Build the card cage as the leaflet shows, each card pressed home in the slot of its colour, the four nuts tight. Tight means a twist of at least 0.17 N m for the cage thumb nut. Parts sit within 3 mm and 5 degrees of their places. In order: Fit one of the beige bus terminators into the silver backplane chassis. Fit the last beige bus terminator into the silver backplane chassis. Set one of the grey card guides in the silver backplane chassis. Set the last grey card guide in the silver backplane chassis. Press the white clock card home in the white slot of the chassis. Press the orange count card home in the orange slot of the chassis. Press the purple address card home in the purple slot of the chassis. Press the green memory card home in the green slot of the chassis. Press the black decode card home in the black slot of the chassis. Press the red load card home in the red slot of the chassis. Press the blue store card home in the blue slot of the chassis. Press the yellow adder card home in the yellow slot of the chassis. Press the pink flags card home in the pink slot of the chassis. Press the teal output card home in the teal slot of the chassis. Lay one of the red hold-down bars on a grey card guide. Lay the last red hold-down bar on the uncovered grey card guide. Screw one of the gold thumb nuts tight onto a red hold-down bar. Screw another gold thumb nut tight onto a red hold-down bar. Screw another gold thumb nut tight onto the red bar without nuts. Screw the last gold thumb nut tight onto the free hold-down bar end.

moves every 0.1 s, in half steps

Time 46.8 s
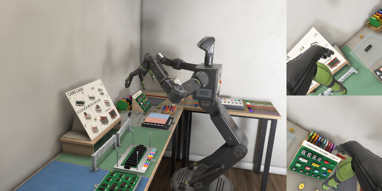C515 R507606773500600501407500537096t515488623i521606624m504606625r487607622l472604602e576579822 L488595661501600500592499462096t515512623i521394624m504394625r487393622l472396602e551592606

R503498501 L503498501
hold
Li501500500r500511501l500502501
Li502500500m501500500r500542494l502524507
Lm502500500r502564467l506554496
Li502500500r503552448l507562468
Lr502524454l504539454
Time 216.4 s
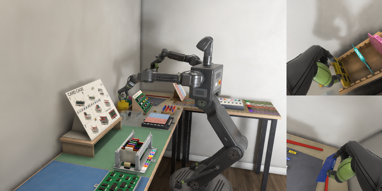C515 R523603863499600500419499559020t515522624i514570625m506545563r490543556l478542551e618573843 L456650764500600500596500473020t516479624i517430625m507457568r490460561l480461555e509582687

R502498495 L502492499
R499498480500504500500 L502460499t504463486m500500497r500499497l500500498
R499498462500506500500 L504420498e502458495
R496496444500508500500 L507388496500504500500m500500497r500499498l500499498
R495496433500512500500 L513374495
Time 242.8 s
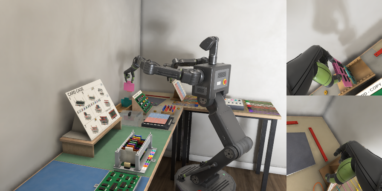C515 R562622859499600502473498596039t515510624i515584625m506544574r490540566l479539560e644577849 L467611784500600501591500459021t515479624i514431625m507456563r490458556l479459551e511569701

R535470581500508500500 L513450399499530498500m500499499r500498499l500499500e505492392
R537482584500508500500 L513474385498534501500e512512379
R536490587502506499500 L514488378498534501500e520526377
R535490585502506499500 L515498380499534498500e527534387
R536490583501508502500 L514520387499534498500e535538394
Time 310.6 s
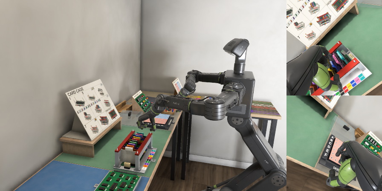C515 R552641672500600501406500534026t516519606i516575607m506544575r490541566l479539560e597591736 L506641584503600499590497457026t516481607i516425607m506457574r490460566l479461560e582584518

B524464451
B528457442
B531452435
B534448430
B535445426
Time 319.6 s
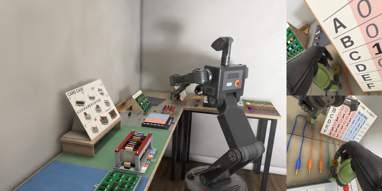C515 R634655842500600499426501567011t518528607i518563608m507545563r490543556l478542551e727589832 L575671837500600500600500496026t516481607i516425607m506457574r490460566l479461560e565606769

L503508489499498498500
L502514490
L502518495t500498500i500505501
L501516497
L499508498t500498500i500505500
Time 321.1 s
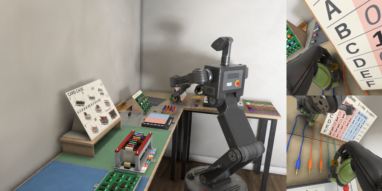C515 R634655842500600499426501567011t518528607i518563608m507545563r490543556l478542551e727589832 L575675836500600500600500497010t517472607i518437608m506457569r491460561l479461555e566608769

L500492496m500500497r499500497l500500498
L498464492502502499500
L495430482502504499500m500500497r500499497l500499498e467462492
L486410455500510500500e439448473
L480408427500518500500
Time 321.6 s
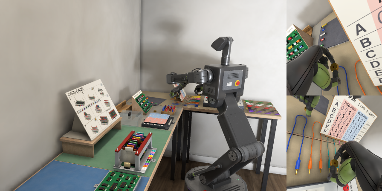C515 R634655842500600499426501567011t518528607i518563608m507545563r490543556l478542551e727589832 L574661829500600500600500491010t517471607i519437608m506457565r491459558l479460552e558601765

L476416409500522500500m500499498r499499498l500499499e413442437
L475426398500524500500e419422431
L474434394498526501500e426420421
Re498498501 L475442396497526499500t502489495m500499499r500498499l500499499e434442412
L478452410497522499500
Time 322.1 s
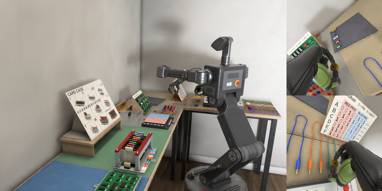C515 R634655841500600499426501567011t518528607i518563608m507545563r490543556l478542551e727589832 L567643802500600501595500468011t517471607i519437608m506455563r490458556l478458551e536584745

L483464432497516499500
L491480464500510500500
L498494488
hold
L502498499
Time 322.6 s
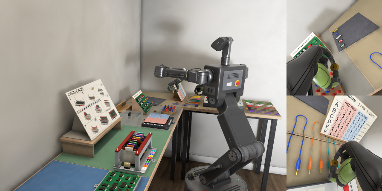C515 R634655842500600499426501567011t518528607i518563608m507545563r490543556l478542551e727589832 L565639796500600501593500463011t518472607i519437608m506455563r490457556l478458551e532581735

hold
B499503502
B497508505
B494514509
B491520513
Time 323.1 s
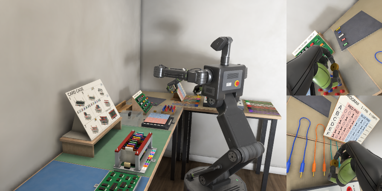C515 R629655838500600499425501566011t518528607i518563608m507545563r490543556l478542551e723589831 L561639791500600500593500465011t518472607i519437608m506455563r490457556l478458551e529581731

B489526517
B487531521
Rt498503497i501493497 B484535524
B482540527
B480544530
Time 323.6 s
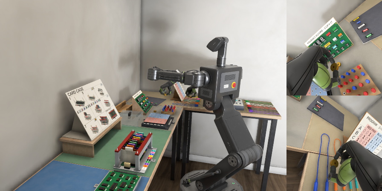C515 R607655818500600499419501559011t517528607i517564609m507545563r490543556l478542551e703589820 L544639765500600500596500473011t518472607i519437608m506455563r490457556l478458551e518581705

B478548533
B476552536
B475556538
B473559540
B472561541
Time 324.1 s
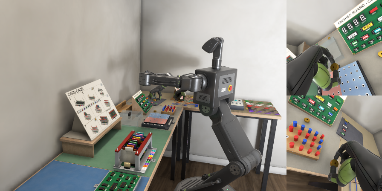C515 R575655782500600499411501546011t516528606i517564609m507545563r490543556l478542551e671589799 L520639721500600500599500487011t518472607i519437608m506455563r490457556l478458551e504581659

B471563542
B470564544
B469565545
B469566545
B470566545
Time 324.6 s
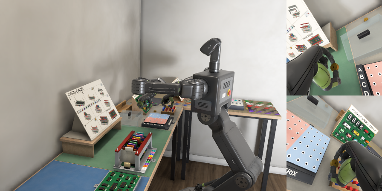C515 R545655734500600499405501531011t516528606i517564609m507545563r490543556l478542551e637589767 L501639664500600501600500504011t518472607i519437608m506455563r490457556l478458551e496581601

B470565545
B470565544
B471564543
B472562542
B473559541
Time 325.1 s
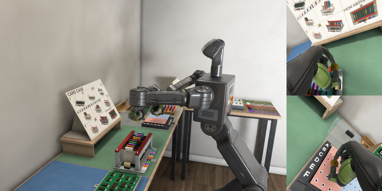C515 R523655683501600500401501515011t516528606i517564609m507545563r490543556l478542551e609589731 L492639607500600501598500520011t518472607i519437608m506455563r490457556l478458551e497581544

Lt502488494 B474556538
B475553536
B477549533
B480545531
B482541528
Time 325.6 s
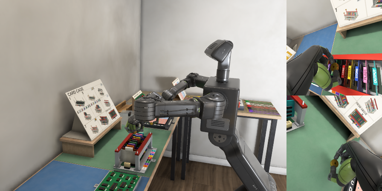C515 R513654641501600500400501502011t516528606i517564609m507545563r490543556l478542551e591589698 L492639561500600501594500533011t519472607i519437608m506455563r490457556l478458551e505581498

B484537525
B486532521
R503498501 B489526518
B491521514
B493515510
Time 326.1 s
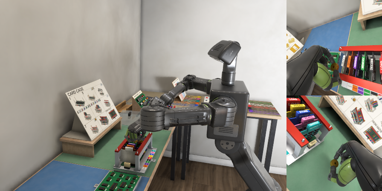C515 R510655617501600500400501495011t516528606i517564609m507545563r490543556l478542551e582589678 L494639537500600501592500539011t519472607i519437608m506455563r490457556l478458551e513581472

B496510506
hold
hold
hold
hold
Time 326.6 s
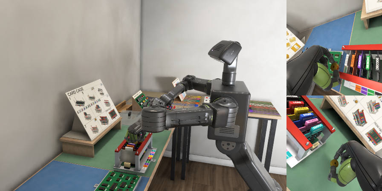C515 R509655616501600499400501494011t516528606i517564609m507545563r490543556l478542551e581589675 L494639535500600500592500540011t519472607i519437608m506455563r490457556l478458551e514581468

hold
hold
hold
hold
hold
R504486473500490500500 L506506495500502500500
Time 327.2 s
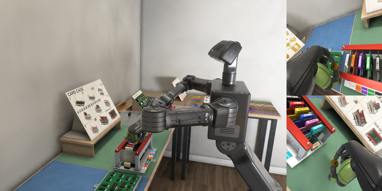C515 R509655615501600500400501494011t516528606i517564609m507545563r490543556l478542551e581589675 L494639535500600501592500540011t519472607i519437608m506455563r490457556l478458551e514581468

R506472443500480500500 L510514488500506500500
R506460420501474502500 L511520486500508500500
R507458413501470502500t500503498 L510522484500508500500
R508464424500474500500 L509520486500506500500
R507472444500482500500 L509512491500506500500
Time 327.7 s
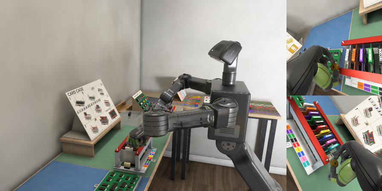C515 R511646596500600500404500471011t517528607i517564609m507545563r490543556l478542551e571586670 L496645531500600501594500534011t519472607i519437608m506455563r490457556l478458551e515584464

R505484470500490500500 L506506495
hold
R502498499
hold
hold
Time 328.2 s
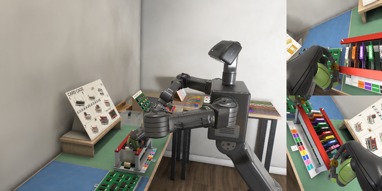C515 R511644592500600500405500467011t517528607i517564609m507545563r490543556l478542551e569585668 L497646531500600500594500533011t519472607i519437608m506455563r490457556l478458551e516585463

R503498501
R503500501 L502498499
R502504504 L503502496
R502508504 L503504494
R503506501 L503504496
R502502499 L502504499
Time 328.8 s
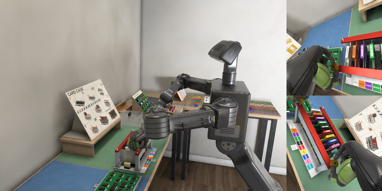C515 R511645593500600500405500467011t517528607i517564609m507545563r490543556l478542551e569586668 L497647530500600500594500533011t519472607i519437608m506455563r490457556l478458551e516585463

R502504499t500504498i502491496
R502502499t500505497i502490495 L502502499
Rt500507497i502489494 L502502499
Rt500508496i502488493 L500502500
Rt501509496i503486493 L500502500
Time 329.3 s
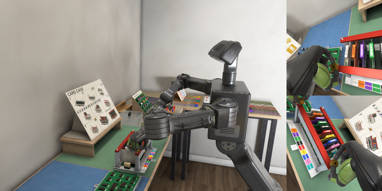C515 R511645593500600500405500467011t517528607i518564608m507545563r490543556l478542551e569586668 L497648530500600500594500533011t519472607i519437608m506455563r490457556l478458551e516586463

Rt501510495 L503502501
L503502501
L502502499
R502500499 L502502499
L502502499
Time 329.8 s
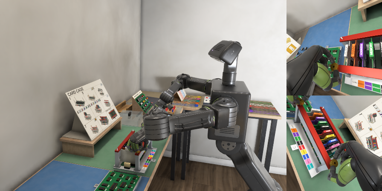C515 R511646593500600500405501467011t517528607i520563609m507545563r490543556l478542551e569586668 L497649530500600500594500533011t519471607i519437609m506455563r490457556l478458551e516587463

hold
Rt500506497i500490495
Rt500503498i499493496
Rt500504497i500492495
Rt500506497i501490495
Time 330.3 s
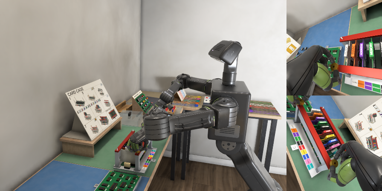C515 R511646593500600500405500467011t518528607i518563608m507545563r490543556l478542551e569586668 L497649530500600500594500533011t519471607i519437609m506455563r490457556l478458551e516587463

Rt500507496i502489495
Rt500508496i502488494
Rt500510495i503487493
hold
hold
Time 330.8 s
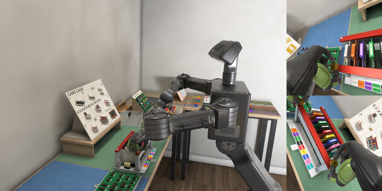C515 R511646593500600500405500467011t518528607i519563609m507545563r490543556l478542551e569586668 L497649530500600500594500533011t519471607i519437609m506455563r490457556l478458551e516587463

hold
hold
R502502499
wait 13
R502500499
hold
hold
hold
R500500500
hold
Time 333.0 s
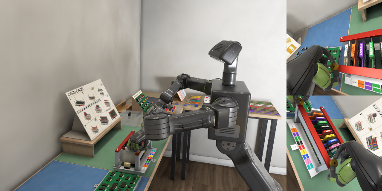C515 R511646593500600500405500467011t518528607i519563609m507545563r490543556l478542551e569586668 L497649530500600500594500533011t519471607i519437609m506455563r490457556l478458551e516587463

hold
hold
R500502500
hold
hold
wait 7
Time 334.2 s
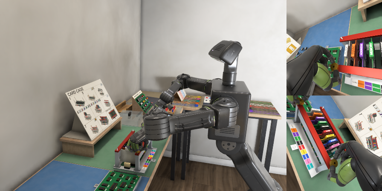C515 R511646593500600500406500467011t518528607i520563609m507545563r490543556l478542551e569586668 L497649530500600500594500533011t519471607i519437609m506455563r490457556l478458551e516587463

R499500498
hold
R500498500
hold
hold
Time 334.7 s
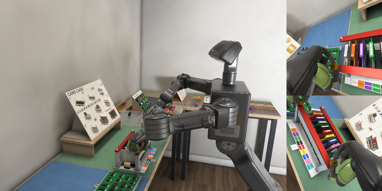C515 R511646593500600500406500467011t518528607i520563609m507545563r490543556l478542551e569586668 L497649530500600500594500533011t519471607i519437608m506455563r490457556l478458551e516587463

Rt501510495
R499498498
hold
R498500496
hold
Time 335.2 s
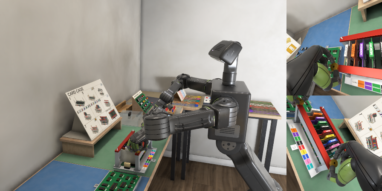C515 R511646593500600500405500467011t519528607i520563609m507545563r490543556l478542551e569586668 L497649530500600500594500533011t519471607i519437609m506455563r490457556l478458551e516587463

R499502498
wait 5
R499500498
hold
hold
Lt500489495
hold
hold
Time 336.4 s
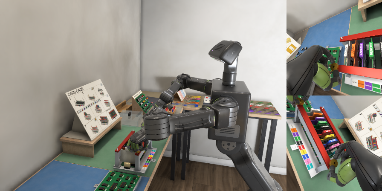C515 R511646593500600500405500467011t519528607i520563609m507545563r490543556l478542551e569586668 L497649530500600500594500533011t519471607i519437609m506455563r490457556l478458551e516587463

R500498496
hold
hold
hold
R500498500
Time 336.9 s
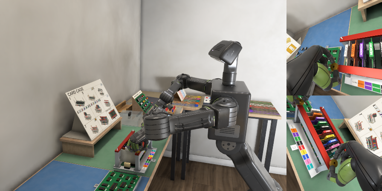C515 R511645593500600500405500467011t519528607i520563609m507545563r490543556l478542551e569586668 L497649530500600500594500533011t518471607i519437609m506455563r490457556l478458551e516587463

R501498502
hold
R502500499t499509495i500489494
R502502499t499505497i499493497
Rt499504497
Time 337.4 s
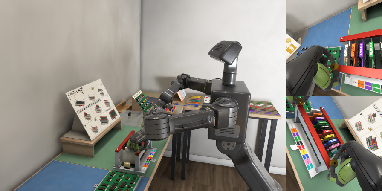C515 R511646593500600500406500467011t519528607i518563609m507545563r490543556l478542551e569586668 L497649530500600500594500533011t518471607i519437609m506455563r490457556l478458551e516587463

R500502500t499506496i501492496
Rt499507496i502491495
Rt499508496i502489495
Rt499509495i502488494
Rt499511495i502487493
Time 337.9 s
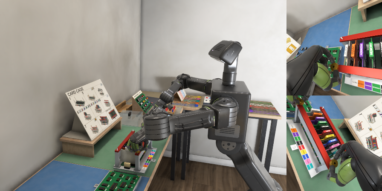C515 R511646593500600500406500467011t519528607i518563609m507545563r490543556l478542551e569586668 L497649530500600500594500533011t518471607i519437609m506455563r490457556l478458551e516587463

R501504502
hold
R500502500
R500502500500500500500
R500500500
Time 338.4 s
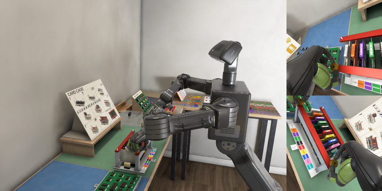C515 R511646593500600500406500467011t519528607i518563608m507545563r490543556l478542551e569586668 L497649530500600500594500533011t518471607i519437609m506455563r490457556l478458551e516587463

hold
hold
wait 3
R502498499
R504500498
Rt498509495i502489494
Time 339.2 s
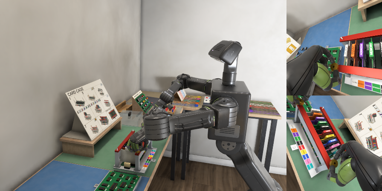C515 R511646593500600500406500467011t519528607i518563609m507545563r490543556l478542551e569586668 L497649530500600500594500533011t518471607i519437608m506455563r490457556l478458551e516587463

Rt498507496i502490495
R502502499t498506496i502491495
Rt498503497i501493497
R500502500
hold
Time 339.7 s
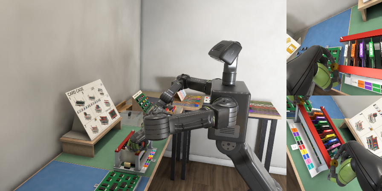C515 R511646593500600500406500467011t518528607i518563609m507545563r490543556l478542551e569586668 L497649530500600500594500533011t518471607i519437609m506455563r490457556l478458551e516587463

R502500499t499504497
R502500499t499505497i502491496
R500502500t499504497i502492496
Rt498503497i501493496
R500500500t498505497i501492496
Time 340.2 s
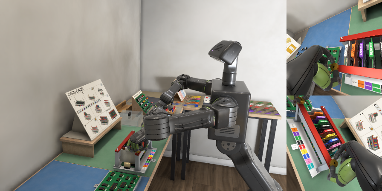C515 R511647593500600500406500467011t518528607i518563608m507545563r490543556l478542551e569587668 L497649530500600500594500533011t518471607i519437609m506455563r490457556l478458551e516587463

Rt498506496i501491495
Rt499507496i502490495
Rt499509495i502488494
Rt500510495
Rt500511494i503487493
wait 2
R500500500498522501500 L502502499498522501500
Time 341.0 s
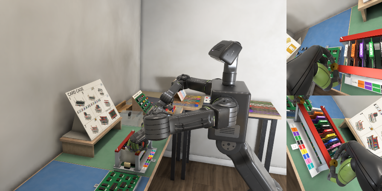C515 R511647593500600500406500467011t518528607i519563608m507545563r490543556l478542551e569587668 L497649530500600500594500533011t518471607i519437609m506455563r490457556l478458551e516587463

R503502501500546500500 L500502500498548501500
R503502501500568500500 L499502498500568500500
R503502501500582500500 L499502498500582500500e546486429
R503502501502590499500 L501502497498590501500
R503502501502584499500 L501502497498584501500
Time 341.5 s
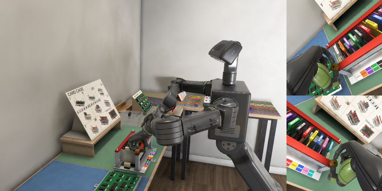C515 R512647593500600500407500537011t517528607i519563608m507545563r490543556l478542551e558591659 L496649530500600499593500463011t519471607i519437608m506455563r490457556l478458551e526584448

R503500501502554499500 L501502497500552500500
L501502497500520500500
R502500504500504500500
hold
L503498501
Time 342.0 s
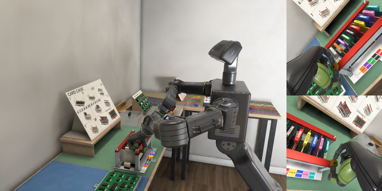C515 R512647593500600500414500551011t517528607i519563608m507545563r490543556l478542551e554593654 L496649530500600500586500449011t519471607i519437608m506455563r490457556l478458551e530583443

hold
hold
hold
L503498501
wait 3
Rt502510495 Lt501490496
R503502501500498500500t501505497i500494497 L502500499500498500500t500495498i500507497
Rt500499500i500501500 L503502496t500501500i500500501
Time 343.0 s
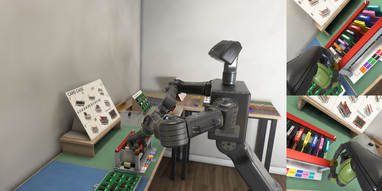C515 R512647593500600500414500551011t517528607i519563608m507545563r490543556l478542551e554593654 L496649530500600500586500449011t519471607i519437608m506455563r490457556l478458551e529583444

R501502502500496500500t499497500i500502500 L503502496500496500500t500503500i500498500
R500500500t499495501i500504500 Lt499505500i500496500
R499498494500502500500 L497496495500500500500
R499496485500504500500t500498500 L496490488501504502500t500501500
R509496478t500501499i499502500m500499505r500498503l500500502 L508490480501504502500t500499500i500498500m500501503r500502502l500501502
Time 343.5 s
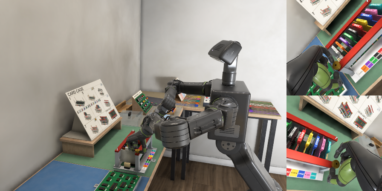C515 R511647591500600500414500551017t517524607i519568608m507545563r490543556l478542551e553593652 L496649528500600500586500449017t518476607i518432609m506455563r490457556l478458551e531583442

R520496478500502500500m500498507r500498506l501498505e485492481 L521494480500502500500i499499499m500502507r500501504l500501503
R518498500i498500499m500498508r500499505l500498503e496478497 L518498500t499499500m500502507r500503504l501502506
R512498523i499499499m500500506r500500503l501498505e511478517 L512500523m500500506r500503503
R519500533r500500502e519488528 L521498532i500503499r500502503
R526500534i499496498r500500502 L528498533i501504499
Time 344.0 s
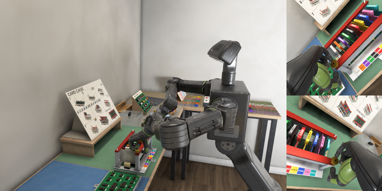C515 R514647592500600500414500551017t517525606i517572608m507543573r490541562l479539557e553589653 L499649530500600500586500449018t517475607i516427609m506456571r490461561l479460557e531583442

R501498533i500495498r500500502 L502498535l500500501
R467498528i500495499r500500502l500500501 L469498532i501508498r500499501
R464498505i500499500 L465498507i500502499m500500501r500499501
R481500481m500500501r500500502l500500501 L481500481i500499500m500500502r500499503l500500501
R479500473t504503500i500501501r500499501 L480500470t498498499r500500502
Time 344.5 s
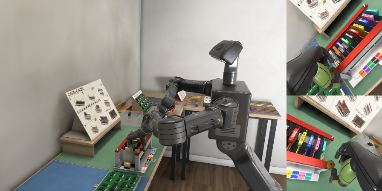C515 R511647595501600500414501551017t511524607i517567607m507544573r490541565l479539559e555588655 L496648533500600500586500449017t521477608i517433607m506456573r490460564l478460558e528584446

R474500471t507503499 L475502468r500500502
R500502469t508504498 L497502463t494496498
R528504472t506505498 L528504467t494496498e532498466
R533500494t501502499 L534502496t498499499e513496491
R523496522t499500500r500500501 L523496522t501500500r500500501l501501501
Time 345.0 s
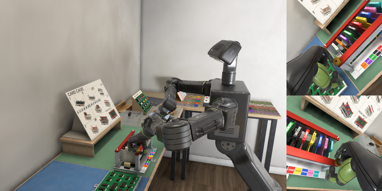C515 R512647589500600500414500551014t519527606i518569608m507544574r490540565l479539559e551589650 L497649527500600500586500449015t515473606i517431608m506456573r490460565l478460558e533583440

R525498532t498499500l500500501 L525494530m500500501
R529500530i499498499 L527494531
R499500530i500496498 L501498533i501505499
R465500529i500495498 L468498530t500501500i501507498
R465498507i500498499 L465498507i500502499
